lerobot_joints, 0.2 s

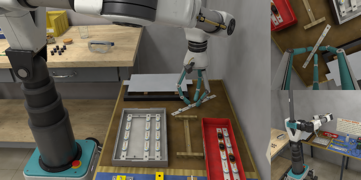R joints 94 20 -113 74 -85 67 108, 591 -22 717, 0 0 -100, -58 81 0, 24, tips 0 -19 199, 16 9 199, -16 9 199. Torso joints 282. Camera 483 -774 1234, -12 84 -52, 99 9 -7
{"j1.pos": 94.0, "j2.pos": 19.6, "j3.pos": -113.2, "j4.pos": 74.0, "j5.pos": -84.9, "j6.pos": 67.0, "j7.pos": 108.1, "grip.pos": 14, "thumb_x.pos": 0.0, "thumb_y.pos": -18.5, "thumb_z.pos": 199.5, "index_x.pos": 16.1, "index_y.pos": 9.1, "index_z.pos": 199.3, "middle_x.pos": -16.1, "middle_y.pos": 9.1, "middle_z.pos": 199.3, "t1.pos": 282.1}

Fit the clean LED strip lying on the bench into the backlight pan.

{"j1.pos": 93.7, "j2.pos": 19.5, "j3.pos": -113.3, "j4.pos": 73.8, "j5.pos": -85.0, "j6.pos": 66.8, "j7.pos": 108.0, "grip.pos": 14, "thumb_x.pos": 0.0, "thumb_y.pos": -18.1, "thumb_z.pos": 199.5, "index_x.pos": 16.6, "index_y.pos": 9.0, "index_z.pos": 199.2, "middle_x.pos": -15.8, "middle_y.pos": 8.9, "middle_z.pos": 199.2, "t1.pos": 282.1}
